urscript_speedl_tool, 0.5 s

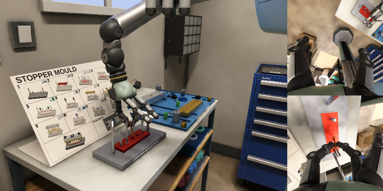R -45 324 695, 25 95 -18, 78 -31 -55, 3, tips 0 -12 145, 23 99 133, 0 10 147, -23 100 132. L 44 -28 396, 0 100 0, 15 0 99, 126, tips 0 76 145, 23 -74 147, 0 -74 147, -23 -74 147. Base. Camera 418, 0 31 95, 100 -1 0

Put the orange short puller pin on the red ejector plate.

speedl(in_tool([0.002, -0.004, 0.015, 0.00, 0.00, 0.00]), a=5) # right
rq_move(255) # right
set_thumb([0.000, 0.000, 0.000]) # right
set_index([0.000, 0.000, 0.000]) # right
set_middle([0.000, 0.000, 0.000]) # right
set_ring([0.000, 0.000, 0.000]) # right
speedl(in_tool([0.000, 0.000, 0.000, 0.00, 0.00, 0.00]), a=5) # left
rq_move(0) # left
set_thumb([0.000, 0.000, 0.000]) # left
set_index([0.000, 0.000, 0.000]) # left
set_middle([0.000, 0.000, 0.000]) # left
set_ring([0.000, 0.000, 0.000]) # left
set_base([0.000, 0.000, 0.000])
